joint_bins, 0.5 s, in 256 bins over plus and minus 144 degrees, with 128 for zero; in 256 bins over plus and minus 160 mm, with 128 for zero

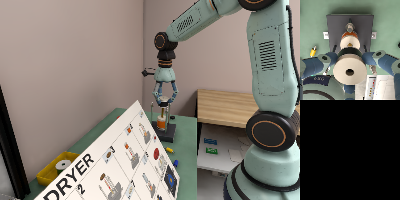R joints 30 1 111 6 61 87, 336 -187 179, 0 0 -100, -48 -88 0, 42, tips 0 -29 146, 25 14 146, -25 14 146. Torso joints 223. Base. Camera 203 543 448, 24 -91 -35, -96 -27 3

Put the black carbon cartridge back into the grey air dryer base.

128 129 129 128 126 128 48 128 128 128 128 128 128 128 128 128 128 128 128 128
